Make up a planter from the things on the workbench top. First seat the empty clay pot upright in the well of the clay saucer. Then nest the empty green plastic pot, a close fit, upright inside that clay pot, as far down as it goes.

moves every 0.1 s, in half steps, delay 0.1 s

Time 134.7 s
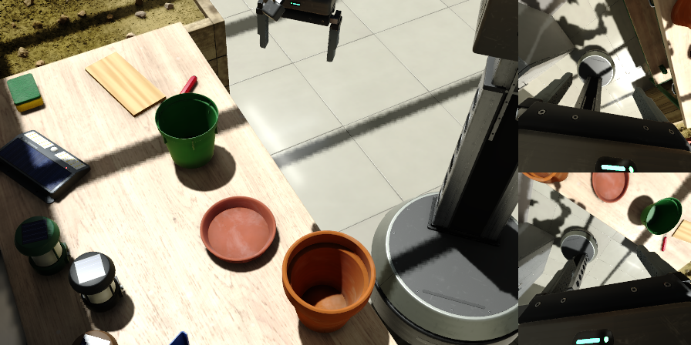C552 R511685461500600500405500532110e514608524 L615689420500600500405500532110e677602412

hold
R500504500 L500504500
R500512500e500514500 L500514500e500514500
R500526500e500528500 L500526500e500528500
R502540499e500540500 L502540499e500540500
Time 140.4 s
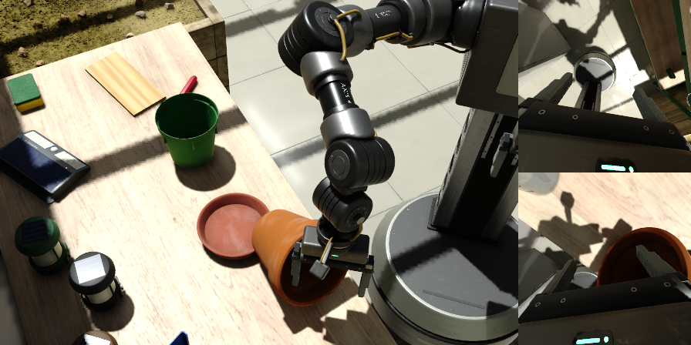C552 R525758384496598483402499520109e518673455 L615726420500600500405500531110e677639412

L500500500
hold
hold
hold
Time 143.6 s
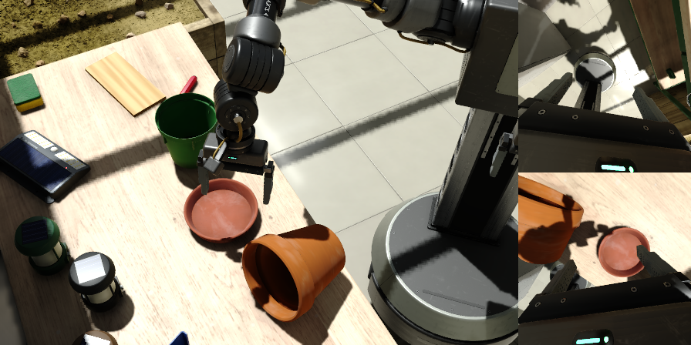C552 R482745426496598483402500520110e501668498 L615726420500600500405500531110e677639412

hold
hold
hold
hold
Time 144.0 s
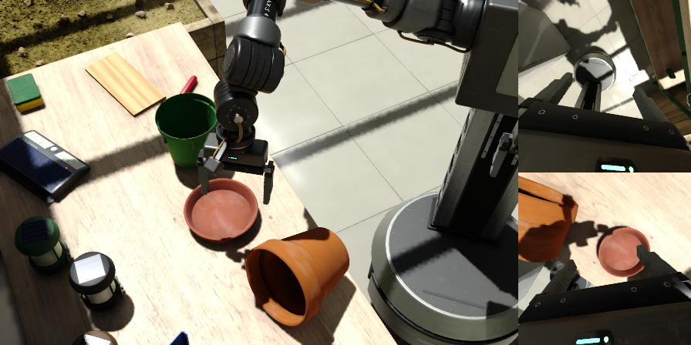C552 R483745426496598483402500520110e501668498 L615726420500600500405500531110e677639412

hold
hold
hold
hold
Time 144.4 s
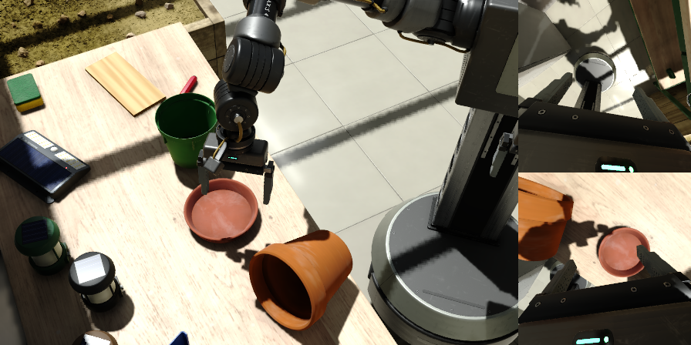C552 R483745426496598483402500520110e501668498 L615726420500600500405500531110e677639412

hold
hold
hold
hold
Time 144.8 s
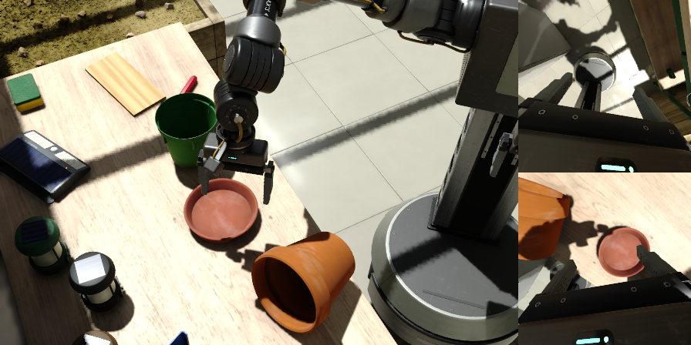C552 R483745426496598483402500520110e501668498 L615726420500600500405500531110e677639412

hold
hold
hold
hold
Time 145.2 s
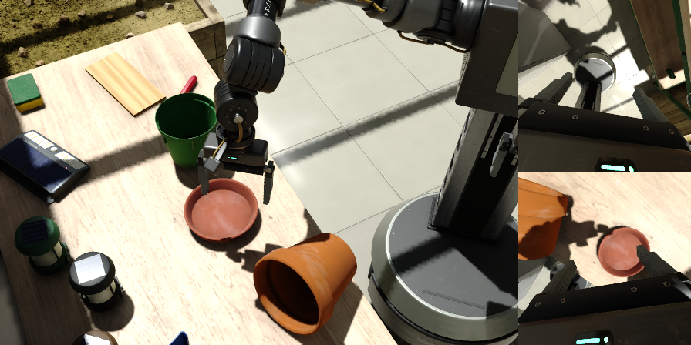C552 R483745426496598483402500520110e501668498 L615726420500600500405500531110e677639412

hold
hold
R500496500500500500460
R500478500500500500460
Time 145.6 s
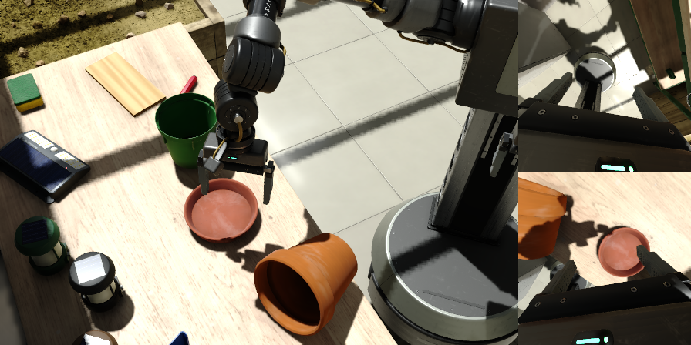C552 R483745426496598483402500520110e501668498 L615726420500600500405500531110e677639412

R502454499500500500460e514470501
R502426499500500500460e527448499
R503406501500500500460e538430495
R503400501500500500471e542432493
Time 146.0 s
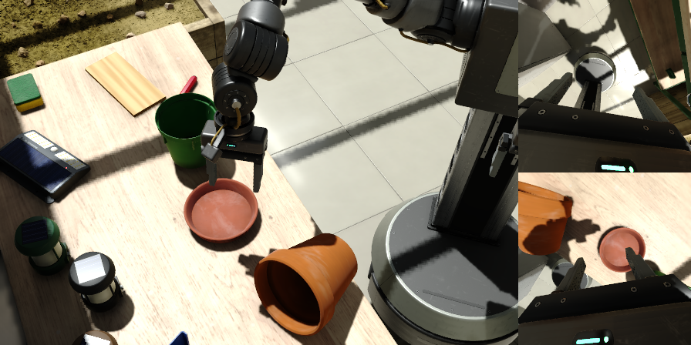C552 R482734426496598482402500520070e504662498 L615726420500600500405500531110e677639412

R500408500
R500432500
R500456500e527464492
R499478498e520476496
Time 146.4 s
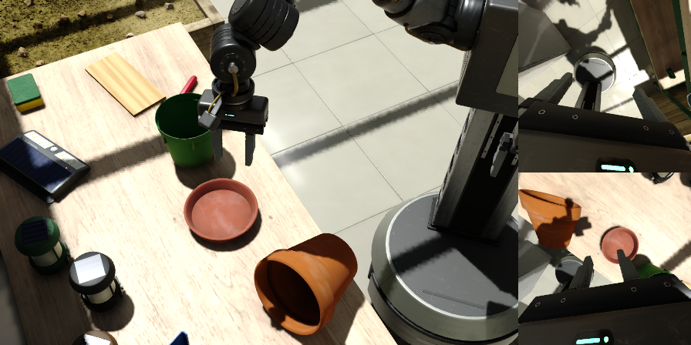C552 R483717426497598482402500520044e511650496 L615726420500600500405500531110e677639412

hold
R500500500
hold
hold
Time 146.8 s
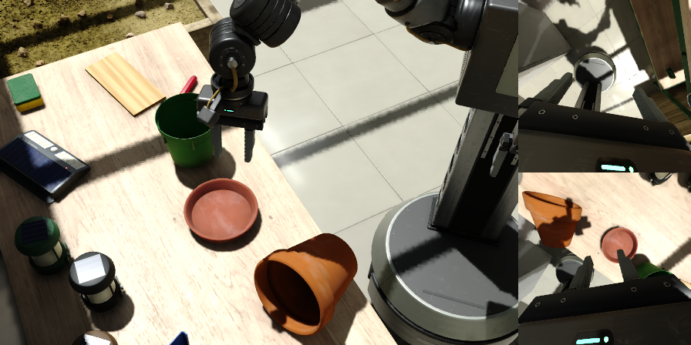C552 R483715426497598482402500520044e514647495 L615726420500600500405500531110e677639412

R499500503
R497496506497502499500
R491492509495502498500
R485488515495504498500
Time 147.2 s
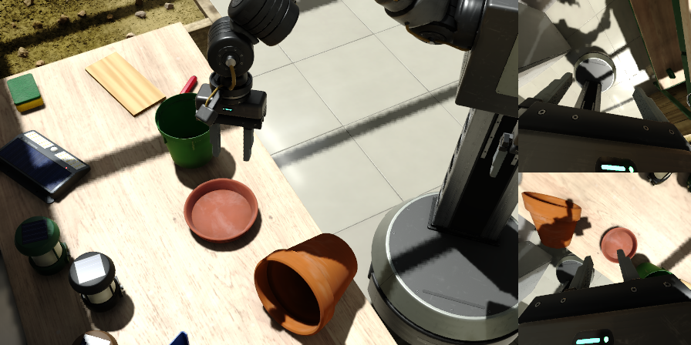C552 R482715427497598481402501521044e513647496 L615726420500600500405500531110e677639412

R479486520492504498500e495498528
R473484526488506495500e494498540
R469480531485508494500
R467480536485508494500
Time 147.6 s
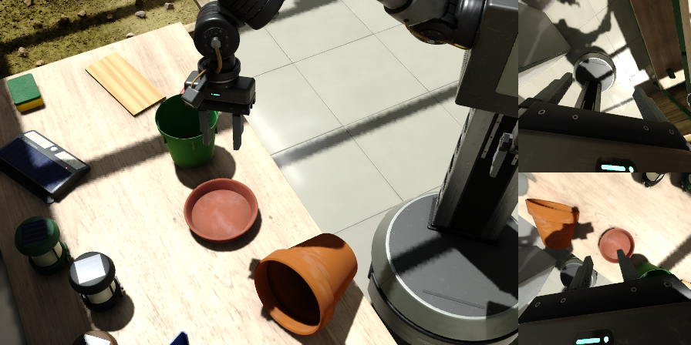C552 R477712432499597475403505524044e512647502 L615726420500600500405500531110e677639412

R466480541483508493500e489510556
R462484543482508492500e489514563
R461486546479508491500e488520566
R460490549476506490500e485528569
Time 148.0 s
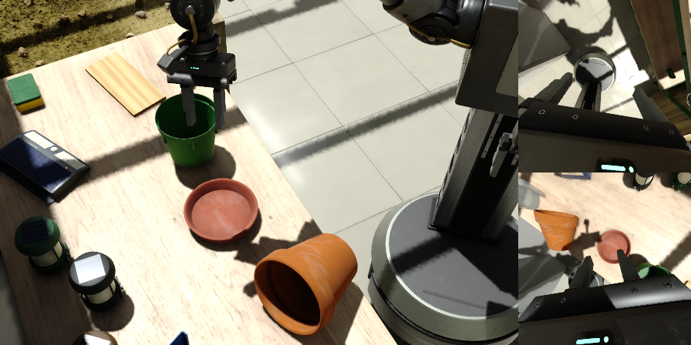C552 R469708440502593462405514529044e510650514 L615726420500600500405500531110e677639412

R460494551475506486500e486536571
R463500550473506487500e485542569
R467508545472506486500e484550568
R469514539470504487500e481560562
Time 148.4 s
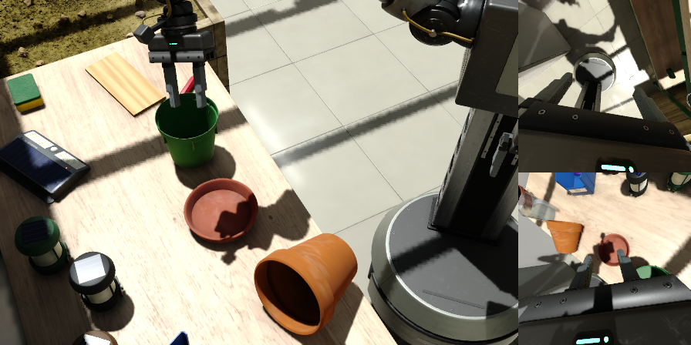C552 R461707451508583445408528529044e507657529 L615726420500600500405500531110e677639412

R471518534469504485500e482566555
R474524523468504483500e482572546
R478526514470504482500e483572536
R480526504470504482500e483574527
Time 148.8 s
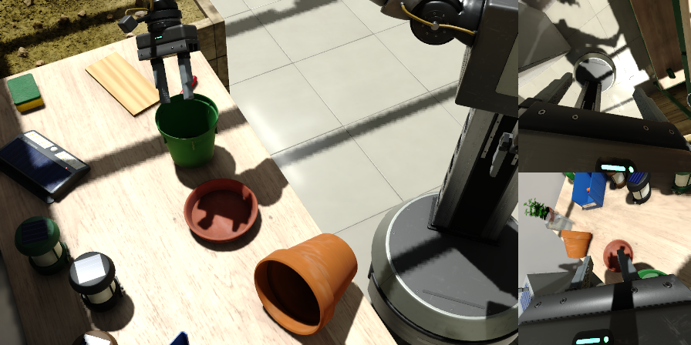C552 R455711457515567427413545523044e503670541 L615726420500600500405500531110e677639412

R480526493471506479500e482576517
R483524482472508477500e482578505
R484522470473506476500e481574494
R487518459473506476500e482574484
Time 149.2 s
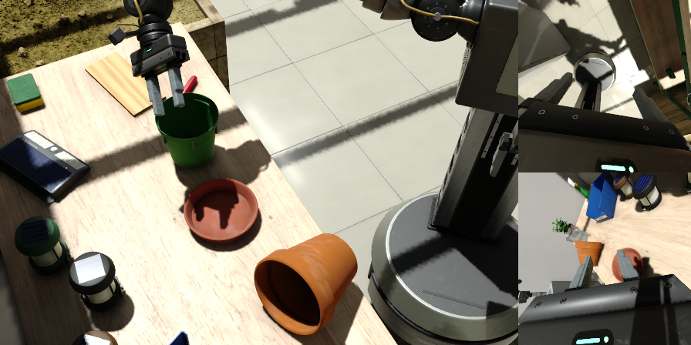C552 R451717455520547414423561515044e499686545 L615726420500600500405500531110e677639412

R492512447476504477500e482566471
R497502436476500477500e483556459
R502498428477498478500
R509488420478496480500
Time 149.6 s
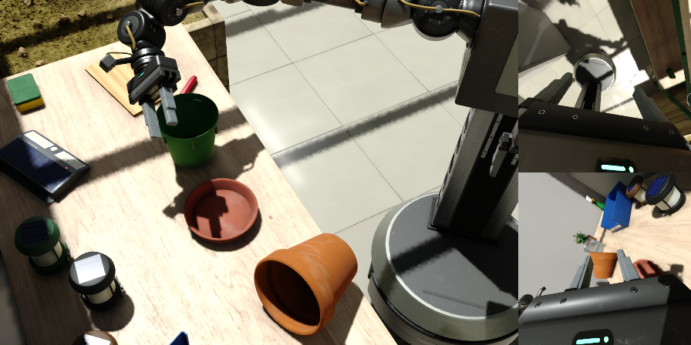C552 R450719444526527407435576504044e496700539 L615726420500600500405500531110e677639412

R517480414482494483500e487534439
R528478405486488483500e487518425
R547476393490482481500e489510413
R570482385494474481500e490504405
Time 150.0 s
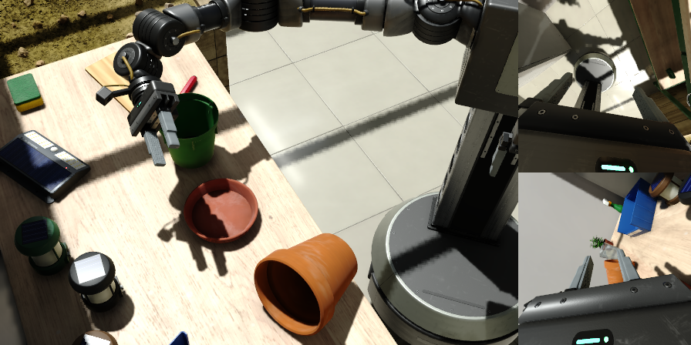C552 R455716425535511407446584490044e493708526 L615726421500600500405500531110e677639412

R589494386501468481500e497498402
R603498392508464482500e502488399
R609502407515464485500
R610504422518466490500
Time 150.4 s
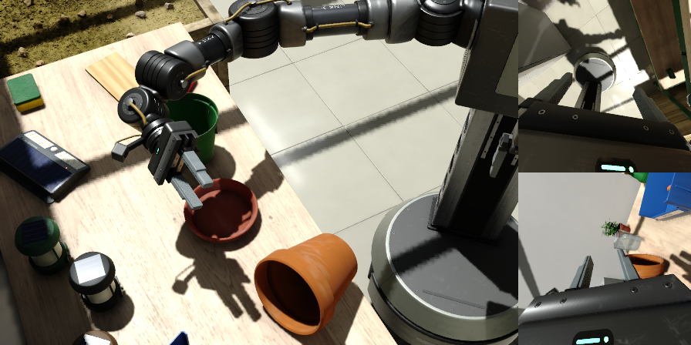C552 R473714402557508418462591482044e492707505 L615726420500600500405500531110e677639412

R604502437517466493500e515474419
R597498448519468497500e518466424
R585496456520472498500e522464431
R577492465519476501500e522464440
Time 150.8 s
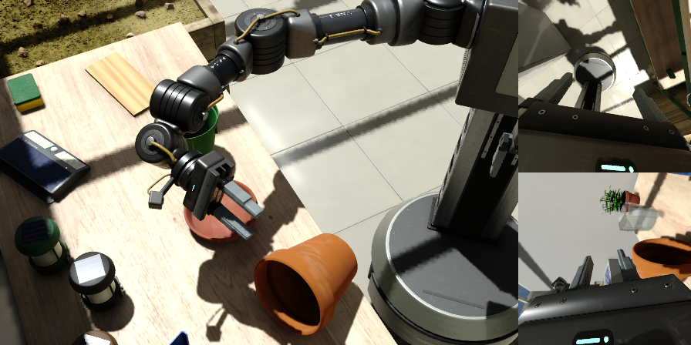C552 R495715388575515435470594486044e495701487 L615726420500600500405500531110e677639412

R569490472518478504500e523462446
R559486479516480505500e523462454
R550486484516482505500
R542488489515486506500
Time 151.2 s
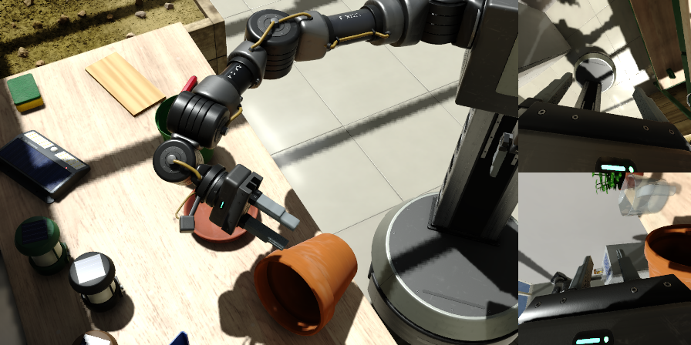C552 R508712383583524450469595493044e500693476 L615726420500600500405500531110e677639412

R534488491512490505500
R528490494509492504500
R521492498507494505500
R512492498505496504500
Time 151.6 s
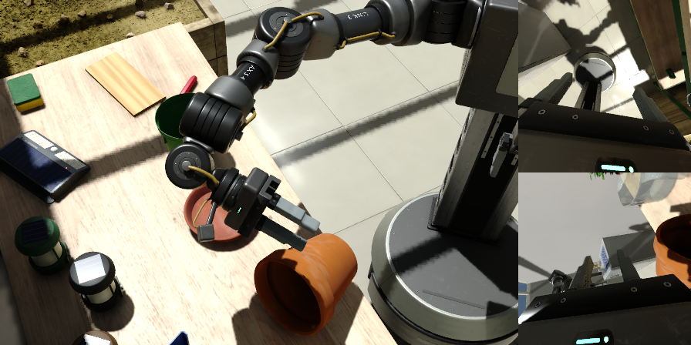C552 R515710381586530459466594499044e504687470 L615726420500600500405500531110e677639412

R508494498504496503500
hold
hold
hold
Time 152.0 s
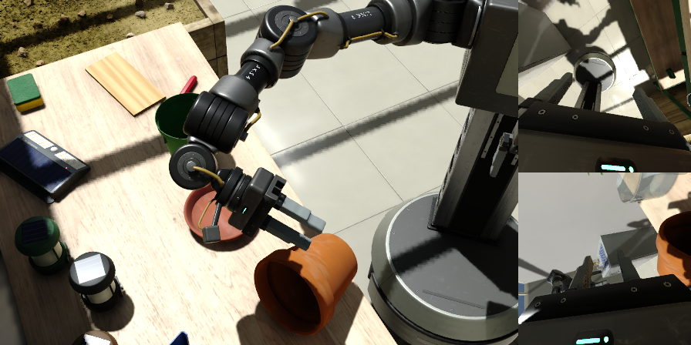C552 R516709381586533461465594500044e506685467 L615726420500600500405500531110e677639412

R497518495500502500500
R493540488498504501500
R490570478
R487590473
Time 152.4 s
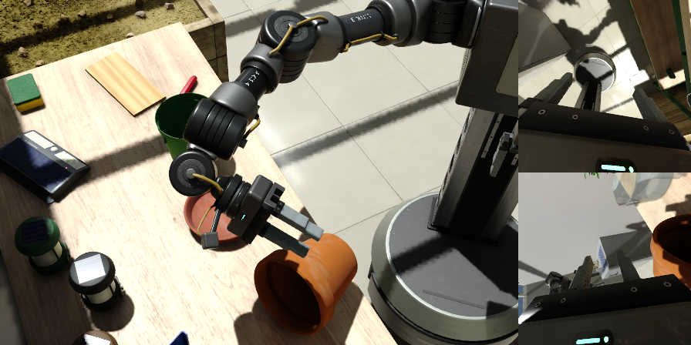C552 R515715379585533460464593500044e506687467 L615726420500600500405500531110e677639412

R487604471500502500500
R488602474e519572460
R495582482500500500500e521562464
R500558491502496499500e524552469
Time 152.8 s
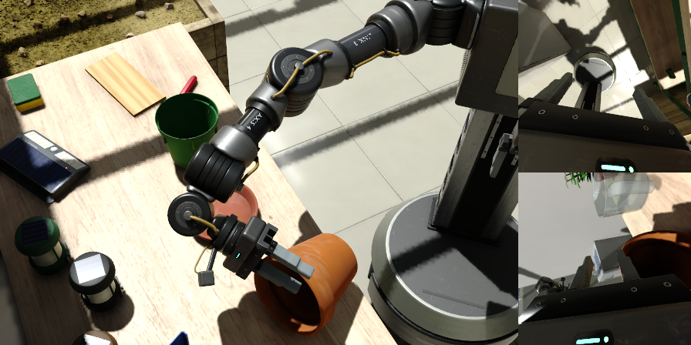C552 R513736373585533459464593500044e509700458 L615727420500600500405500531110e677639412

R501528497e515528478
Re506512494
hold
hold
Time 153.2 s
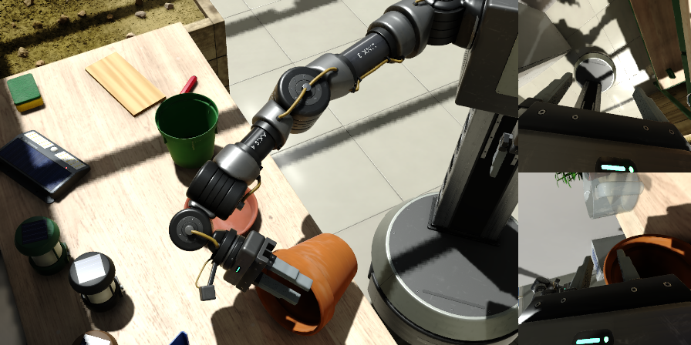C552 R513741373586533461465594500044e512707453 L615727420500600500405500531110e677639412

hold
hold
R511502508501494502500
R518504517503486501496
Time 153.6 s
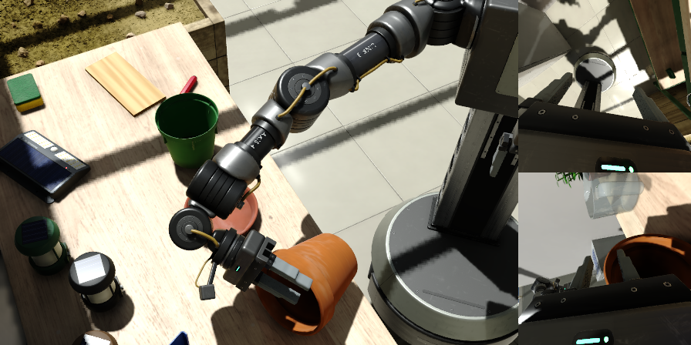C552 R513741373586533461465594500044e512707454 L615726420500600500405500531110e677639412

R522506524504482500500
R524508523507482501486
R519508519507486501500
R512506514504490500469
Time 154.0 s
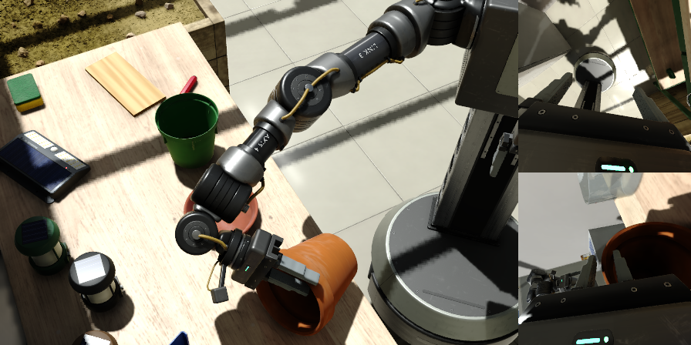C552 R518743377590534473464593500030e513707453 L615726420500600500405500531110e677639412

R507502508502494499500
R505500504502496499500
hold
hold
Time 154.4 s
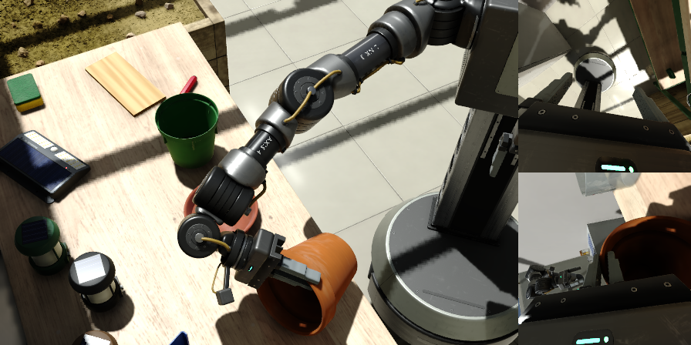C552 R519743379591535477464593500013e514707452 L615726420500600500405500531110e677639412

R503502501
R503502501500500500500
hold
hold
R498498501496500500500
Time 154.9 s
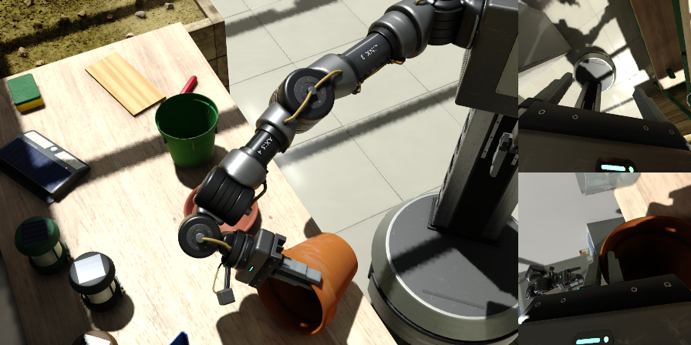C552 R519743379591535478464593499013e514707452 L615726420500600500405500531110e677639412

R495494503491500500500
R490486503487502500500
R487480505482502501500
R480474509477502503500
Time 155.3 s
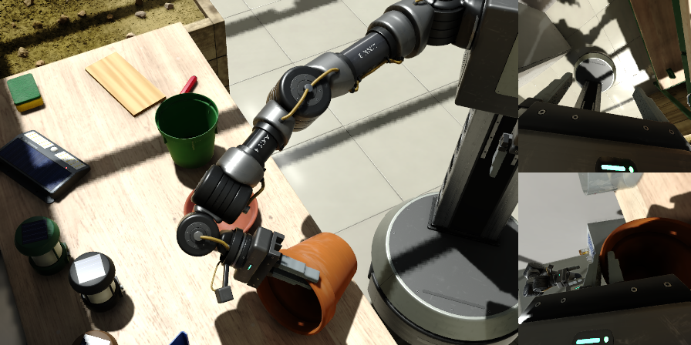C552 R518743379591533476464593495013e512706454 L615727420500600500405500531110e677639412

R477472512475502504500
R474470514475502504500
R472470515472500504500
R470474516473498505500
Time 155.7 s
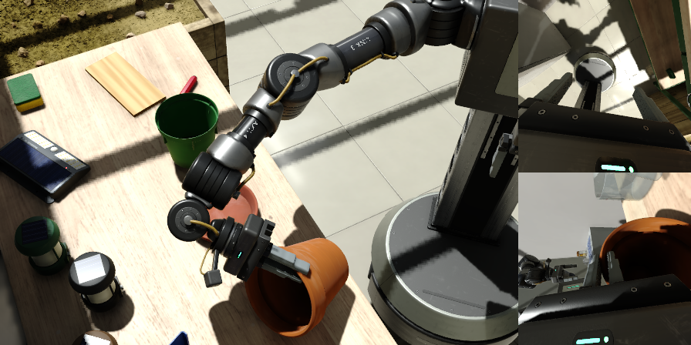C552 R513739381590530468462590479013e507705461 L615726420500600500405500531110e677639412

R472478515476500506500
R472480515480502509500
R474482514484504513500
R475484516489506513500
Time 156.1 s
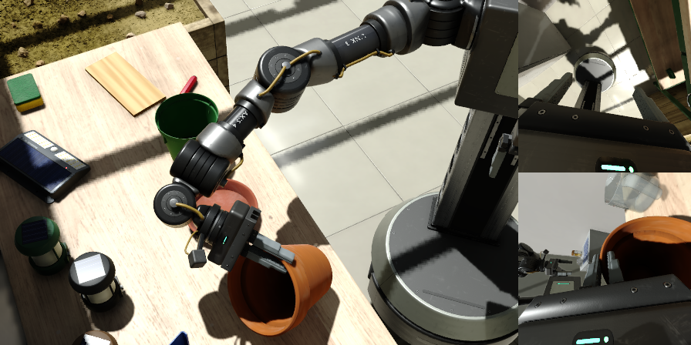C552 R506735384588529463458583463013e504704465 L614727420500600500405500531110e677639412

R478486514491506512500
R483488511491504509500
R490488507494504506500
R496488505496502502500
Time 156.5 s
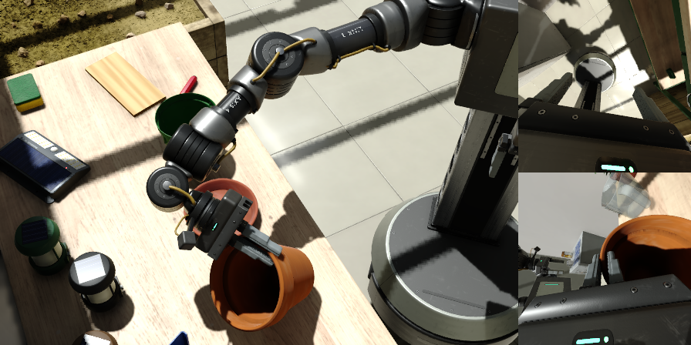C552 R501734386584534458449576459013e502701471 L614727420500600500405500531110e677639412

hold
R504490503497500499500
hold
hold
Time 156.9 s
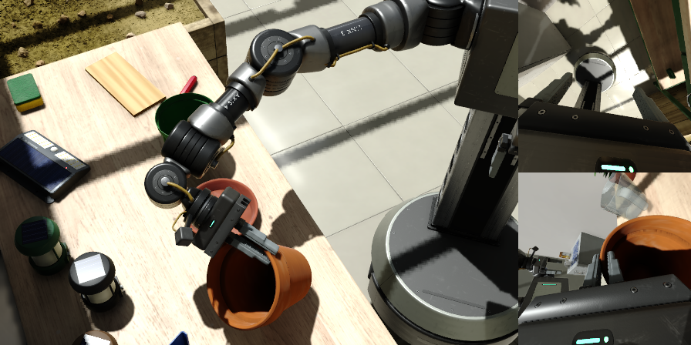C552 R500734386583534456448574459013e501700472 L614727420500600500405500531110e677639412

L504498503
hold
R506490503
R507488505
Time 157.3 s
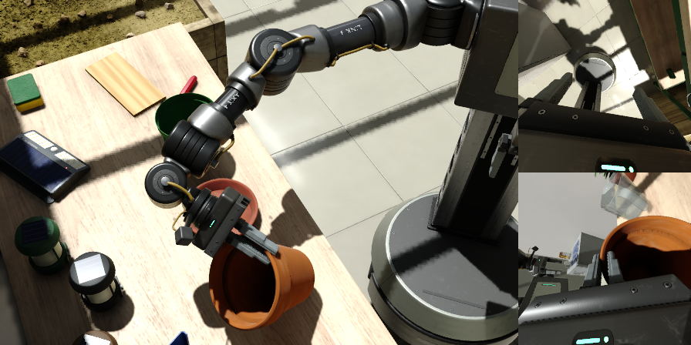C552 R500734386583534456448574458013e501700472 L614727420500600500405500531110e677639412

R506486506
hold
hold
hold
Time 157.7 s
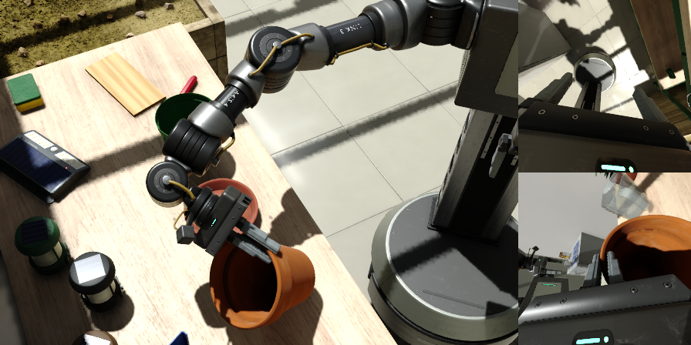C552 R501734387583534456448574458013e500700473 L614726420500600500405500531110e677639412

R502482504499502498500
R501474506499504498500
R496462514497508499500
R489458522498512501500
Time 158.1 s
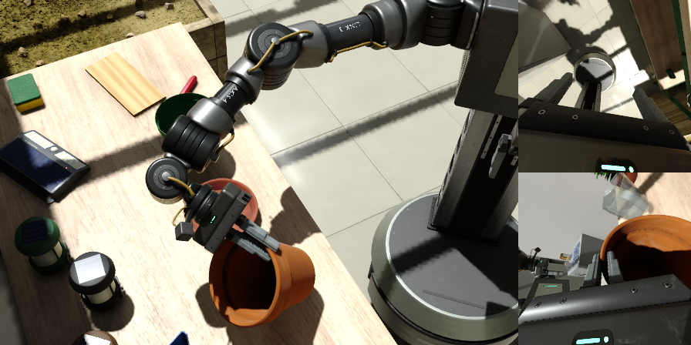C552 R500731387582534454447575460013e500699474 L614727420500600500405500531110e677639412

R476456536500514500500
R466460546499516498500
R459468554499518498500
R454474559497518499500
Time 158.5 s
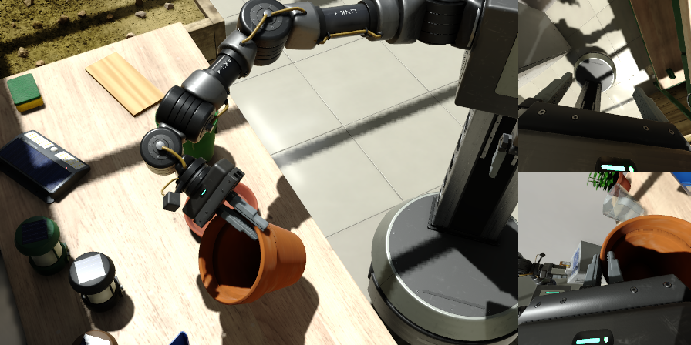C552 R494725394576534445442574466013e496694486 L614727420500600500405500531110e677639412

R454480561497520499500
R454484561497520499500
R454486561497520499500
R454488561498520501500
